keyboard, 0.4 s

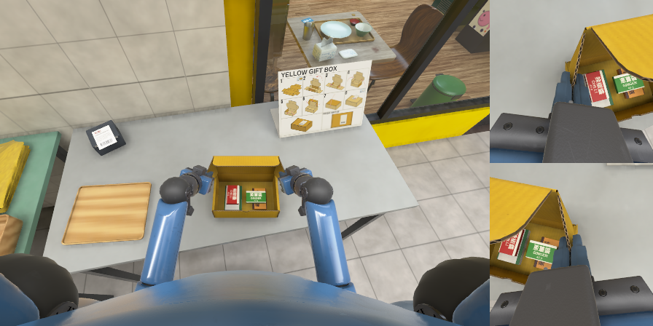R 138 723 383, -22 76 62, 92 -4 38, 6. L -130 723 384, 22 76 62, 92 5 -38, 6. Base. Camera 1683, 0 86 51, 100 0 0

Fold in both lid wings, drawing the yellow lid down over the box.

R> a14 f6 s12 i5 e16 j3 x6 L> d14 f6 s12 i5 q15 l3 x6
